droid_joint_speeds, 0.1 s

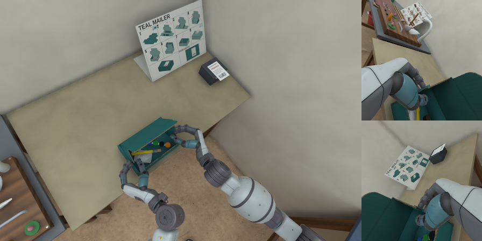R joints 2 24 -9 113 -16 -38 131, 657 -277 115, 82 50 -28, 45 -86 -23, 19, tips 21 39 153, 30 78 154, 6 78 154. L joints 22 13 -49 105 -43 -68 157, 654 -57 114, 82 -50 -29, -44 -87 23, 19, tips 22 -39 153, 30 -79 154, 6 -78 154. Torso joints 552. Base. Camera 487 8 950, 22 -37 -90, -62 -77 16

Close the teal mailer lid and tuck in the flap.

[0.00, 0.00, 0.00, 0.00, 0.00, 0.00, 0.00, 0.86, 0.001, 0.013, -0.004, 0.000, 0.000, 0.000, 0.000, 0.000, 0.000, 0.00, 0.00, 0.00, 0.00, 0.00, 0.00, 0.00, 0.86, 0.000, 0.000, 0.000, 0.000, 0.000, 0.000, 0.000, 0.000, 0.000, 0.000, 0.000, 0.000, 0.00]
